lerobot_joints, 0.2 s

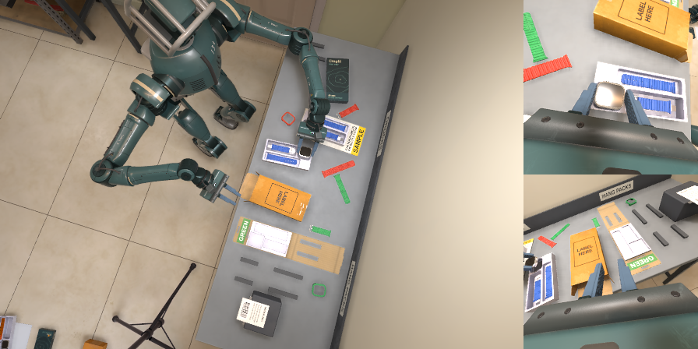R joints 97 83 -87 124 -120 52 44, 516 -330 156, 83 11 -55, 14 -99 1, 26. L joints 83 22 -78 68 -83 60 -27, 619 9 54, 24 -60 -77, -93 -37 0, 50. Torso joints 302. Base. Camera 662 -358 1243, -11 15 -98, 80 60 0
{"right_j1.pos": 96.9, "right_j2.pos": 82.8, "right_j3.pos": -86.7, "right_j4.pos": 124.0, "right_j5.pos": -120.1, "right_j6.pos": 52.4, "right_j7.pos": 44.0, "right_grip.pos": 23, "left_j1.pos": 82.7, "left_j2.pos": 22.4, "left_j3.pos": -77.9, "left_j4.pos": 68.4, "left_j5.pos": -82.6, "left_j6.pos": 59.5, "left_j7.pos": -27.3, "left_grip.pos": 46, "t1.pos": 302.4, "forward.pos": 0.0, "left.pos": 0.0, "turn_left.pos": 0.0}

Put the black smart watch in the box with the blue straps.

{"right_j1.pos": 96.9, "right_j2.pos": 82.8, "right_j3.pos": -86.7, "right_j4.pos": 124.0, "right_j5.pos": -120.1, "right_j6.pos": 52.4, "right_j7.pos": 43.9, "right_grip.pos": 23, "left_j1.pos": 81.4, "left_j2.pos": 22.0, "left_j3.pos": -77.9, "left_j4.pos": 67.5, "left_j5.pos": -82.5, "left_j6.pos": 58.8, "left_j7.pos": -28.8, "left_grip.pos": 41, "t1.pos": 302.4, "forward.pos": 0.0, "left.pos": -0.1, "turn_left.pos": 0.0}
